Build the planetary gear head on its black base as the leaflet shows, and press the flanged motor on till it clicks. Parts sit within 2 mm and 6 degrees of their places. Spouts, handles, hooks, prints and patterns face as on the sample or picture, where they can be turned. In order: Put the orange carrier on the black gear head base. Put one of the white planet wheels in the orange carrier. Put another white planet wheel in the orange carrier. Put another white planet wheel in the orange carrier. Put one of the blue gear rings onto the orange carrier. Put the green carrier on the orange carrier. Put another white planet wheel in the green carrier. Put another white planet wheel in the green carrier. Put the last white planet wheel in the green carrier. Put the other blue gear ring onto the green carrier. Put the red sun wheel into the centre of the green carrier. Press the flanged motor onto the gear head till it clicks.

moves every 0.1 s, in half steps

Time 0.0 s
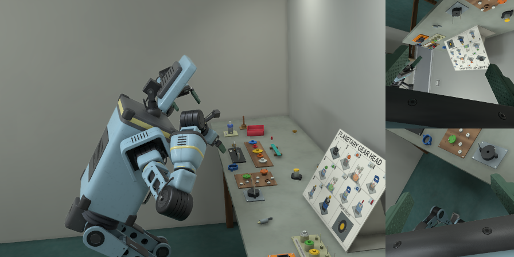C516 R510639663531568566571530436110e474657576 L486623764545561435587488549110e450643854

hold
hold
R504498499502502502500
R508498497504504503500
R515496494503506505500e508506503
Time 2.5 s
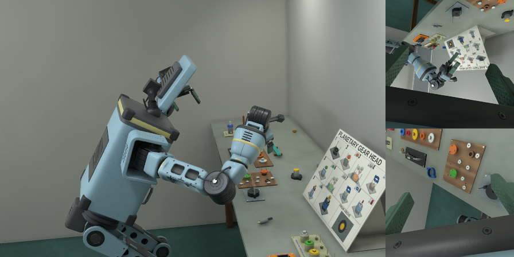C516 R561647682511569571546560435110e512659604 L486623764545561435587488549110e450643854

R511518607488458472500e549470566
R506516602486460472500e543466565
R503516593484462471500e537464564
R502516585484464473500e532462561
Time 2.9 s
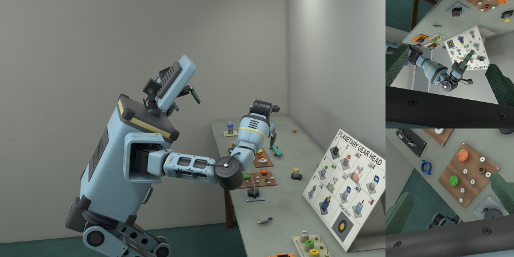C516 R563651707504577564578538450110e522652618 L486623764545561435587488549110e450643854

R499516577484466473500e525462554
R499516566483468475500e519462549
R500514559483472475500e516462547
R501512551485476478500e514466546
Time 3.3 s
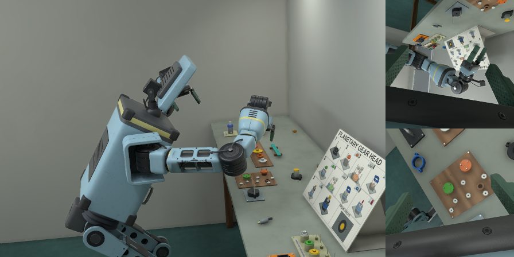C516 R563654719504583556591519465110e526644630 L486623764545561435587488549110e450643854

R500510542486478482500e507470535
R501508535488482484500e504472529
R502506527490486484500e504474527
R501508520491488489500e503486521
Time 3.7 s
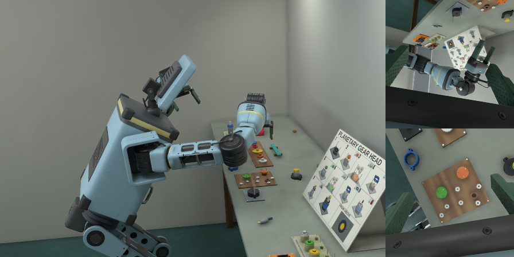C516 R563656727507587548597505477110e528638637 L486623764545561435587488549110e450643854

R500504512493490493500e500488512
R501502506497494495500
hold
hold
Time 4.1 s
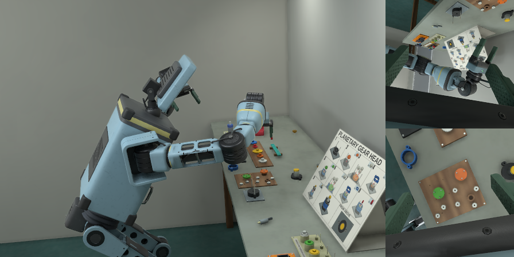C516 R564656729509588546598500482110e528636639 L486623764545561435587488549110e450643854

hold
R500506502
R502512502
R504526503498498500500
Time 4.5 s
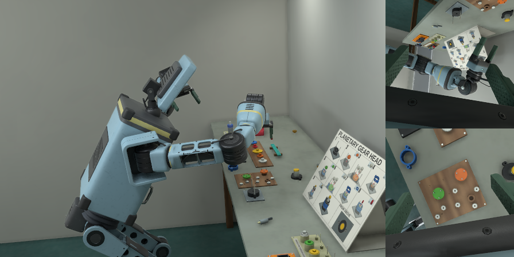C516 R564658729509588546598500482110e528637639 L486623764545561435587488549110e450643854

R507538505500496500500
R511552508500494500500
R513564508500494500460
R513576510500492500460
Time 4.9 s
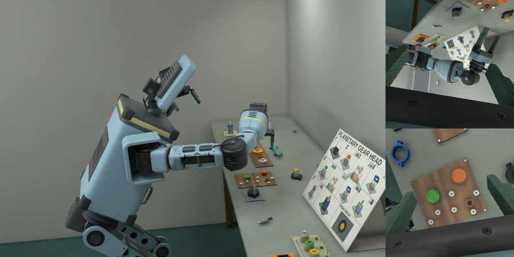C516 R566670731506589546599500486093e529642640 L486623764545561435587488549110e450643854

R514584512500492500460
R514580512500492500466
R513570510500492500500
R511556506
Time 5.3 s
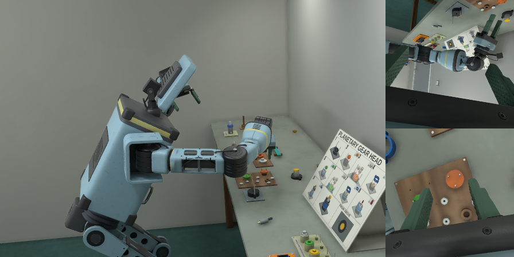C516 R569687733503589546600500492052e529651642 L486623764545561435587488549110e450643854

R507544505500496500500
R505528505
R504518503500498500500
R502508500
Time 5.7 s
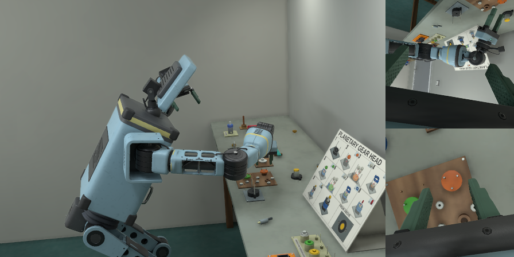C516 R570692734502589546600501494052e529655644 L486623764545561435587488549110e450643854

hold
hold
hold
R501504504
R501510510
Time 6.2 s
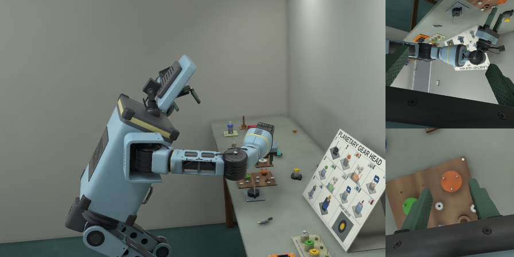C516 R570693734502589546600500494052e529655644 L486623764545561435587488549110e450643854

R501520518
R503528525500500498500
R501536520
R501538510
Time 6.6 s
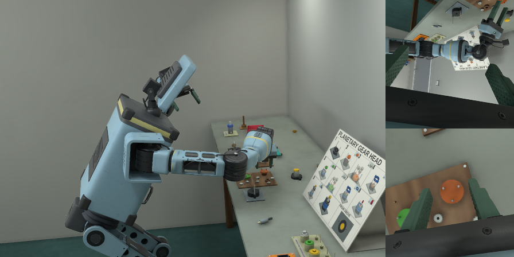C516 R571699738503589546600500494052e529658648 L486623764545561435587488549110e450643854

R500530502502500500500
R500520500
R500508500
hold
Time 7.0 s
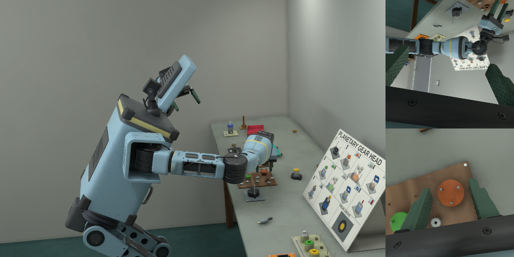C516 R571703739503588547600500494052e528660648 L486623764545561435587488549110e450643854

R500500500
R500500500500500500460
R500500500500500500460
R500500500500500500460
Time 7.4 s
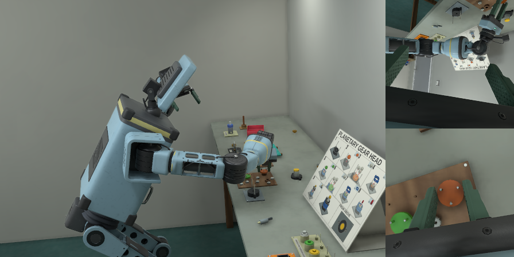C516 R571703739503588547600500494036e528660648 L486623764545561435587488549110e450643854

R500500500500500500490
R500500500500500500490
R500500500500500500490
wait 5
R500494500
R500484500
R499468496500502500500
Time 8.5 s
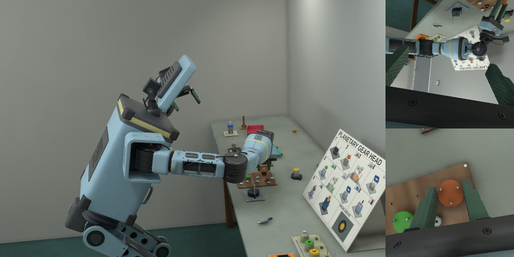C516 R571701739503588547600500494035e528660648 L486623764545561435587488549110e450643854

R497456490500506500500
R490446472500510500500
R481444451500512500500
R474450430500512500500e491470422
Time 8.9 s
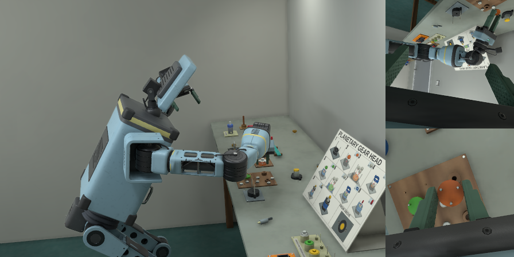C516 R568690731507588547599499486035e528655641 L486623764545561435587488549110e450643854

R466460412500514502500
R463470404500516502500
R462480400500516502500
R462492400500516502500
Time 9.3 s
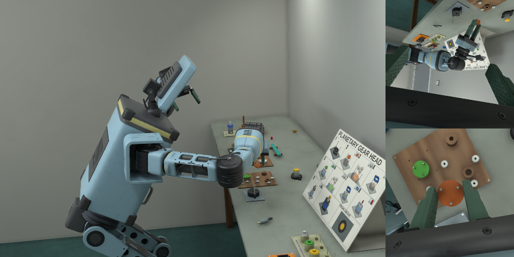C516 R560684710513588545597499474035e523651620 L486623764545561435587488549110e450643854

R461500402500516502500
R464506408500514500500
R469514419500512500500
R476520438500510502500
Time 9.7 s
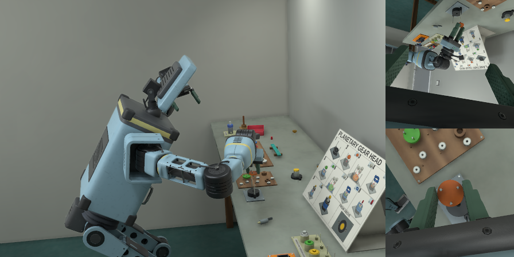C516 R553685694517588544594499465035e511651601 L486623764545561435587488549110e450643854

R482522455500508502500
R489520474498506500500
R496516487498504500500
R499510496
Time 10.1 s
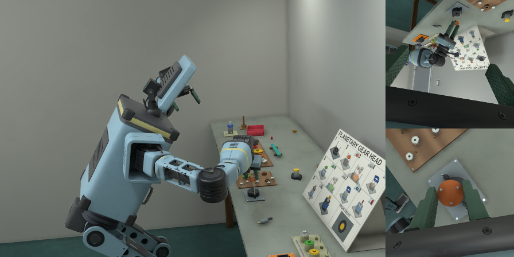C516 R551690687519588543592499461035e506653596 L486623764545561435587488549110e450643854

hold
hold
hold
R502502500
R504506501500502500500
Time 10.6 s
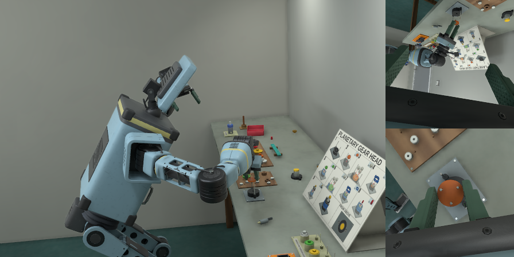C516 R551690687519588543592499461035e506653595 L486623764545561435587488549110e450643854

R506510501
R504510501500502500500
R502510500
R502510500
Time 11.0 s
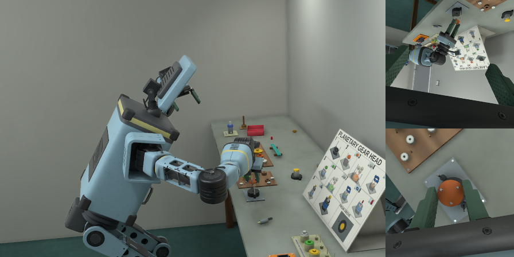C516 R552692687519588542591499459035e506654596 L486623764545561435587488549110e450643854

R502512500
R500512500
R500510500e498496498
R500510500
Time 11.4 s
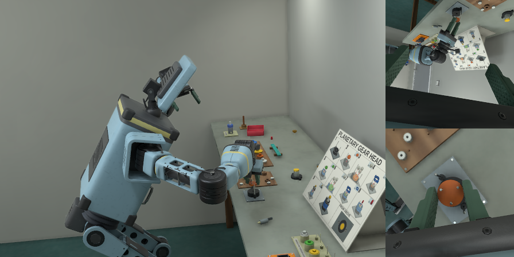C516 R552695687519588542591499459035e506654596 L486623764545561435587488549110e450643854

R500510500
R498512500
R500510500
R500510500
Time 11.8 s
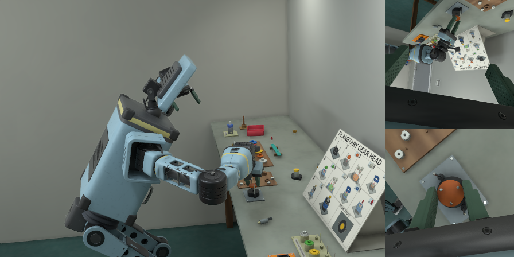C516 R552697687519589542591499459035e506654596 L486623764545561435587488549110e450643854

R500510500
R500510500
R500510500
R500510500
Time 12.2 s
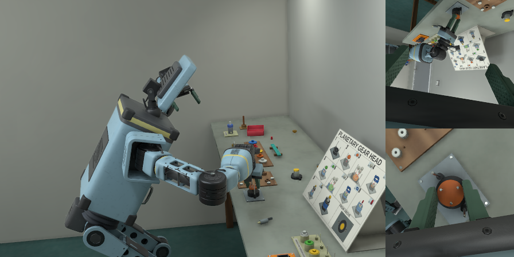C516 R552699687519589542591499459035e506655596 L486623764545561435587488549110e450643854

R500510500
R500512500
R500512500
R500510500
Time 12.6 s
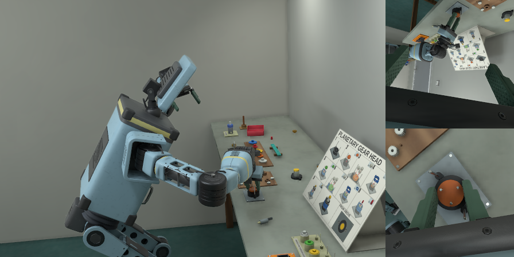C516 R552702687519589542591499459035e505656596 L486623764545561435587488549110e450643854

R500508500
R500506500
hold
hold
R500500500500500500510
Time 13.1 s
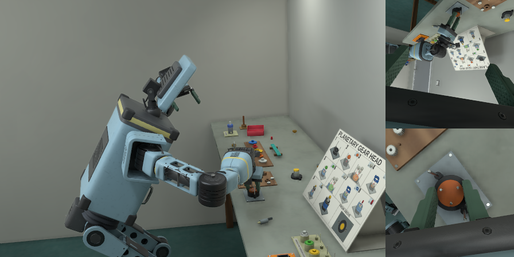C516 R552703687520588542591499459035e505657596 L486623764545561435587488549110e450643854

R500500500500500500508
hold
hold
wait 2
R500492500
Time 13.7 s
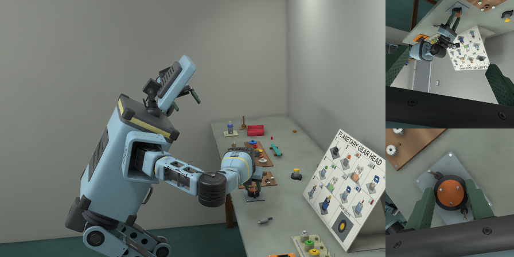C516 R552703687520589542591499459043e505657596 L486623764545561435587488549110e450643854

R500486500
R500474502496502501500
R499464508491502505500
R499456524487502508500
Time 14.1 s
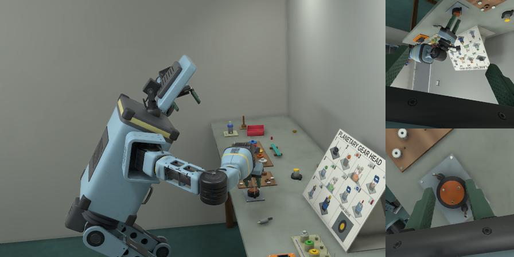C516 R552697687519590540591499459043e507655597 L486623764545561435587488549110e450643854

R496456540481504509500
R493462562478504511500e565470586
R493474578476504513480e568468606
R492492586474504513500
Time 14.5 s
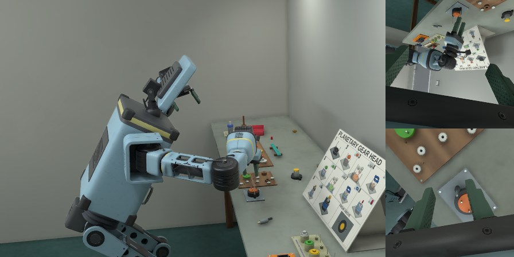C516 R551689700512596525590501456040e520649614 L486623764545561435587488549110e450643854

R490510587474504513500
R491528576476504511500
R494538558481504509500
R495540536485502508500
